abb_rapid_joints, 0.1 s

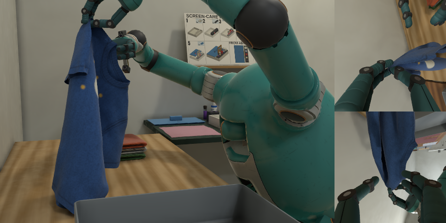R joints 124 84 -64 123 84 -24 -58, 527 -14 371, 51 84 -18, -85 52 1, 49, tips 0 -33 146, 12 32 147, -12 33 147. L joints 145 69 -64 96 -89 75 -143, 583 78 446, 71 -41 -57, -50 28 -82, 0, tips 0 6 146, 12 -1 147, -12 -4 148. Torso joints 351. Base. Camera 686 1007 357, -30 -94 -14, -95 30 0
T_ROB_R: MoveAbsJ [124.2,83.6,-64.4,122.5,83.7,-23.9,-58.1], vmax, fine, tool0;
T_ROB_R: g_MoveTo 48.7;
T_ROB_R: Set_thumb [0.0,-33.3,145.5];
T_ROB_R: Set_index [11.5,32.4,146.6];
T_ROB_R: Set_middle [-11.5,32.5,146.9];
T_ROB_L: MoveAbsJ [145.1,69.4,-63.5,95.9,-89.1,75.1,-142.6], vmax, fine, tool0;
T_ROB_L: g_MoveTo 0.0;
T_ROB_L: Set_thumb [0.0,6.1,146.2];
T_ROB_L: Set_index [11.5,-1.3,147.1];
T_ROB_L: Set_middle [-11.5,-4.0,147.7];
Set_torso [350.9];
Set_base [0.0,0.0,0.0];

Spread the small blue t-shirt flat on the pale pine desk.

T_ROB_R: MoveAbsJ [123.7,87.8,-63.1,124.7,89.5,-23.5,-62.3], vmax, fine, tool0;
T_ROB_R: g_MoveTo 48.1;
T_ROB_R: Set_thumb [0.0,-33.0,145.5];
T_ROB_R: Set_index [11.5,32.9,146.7];
T_ROB_R: Set_middle [-11.5,32.0,146.7];
T_ROB_L: MoveAbsJ [145.1,69.4,-63.5,95.9,-89.2,75.1,-142.7], vmax, fine, tool0;
T_ROB_L: Set_thumb [0.0,-28.1,122.4];
T_ROB_L: Set_index [11.5,25.3,130.3];
T_ROB_L: Set_middle [-11.5,25.3,130.6];
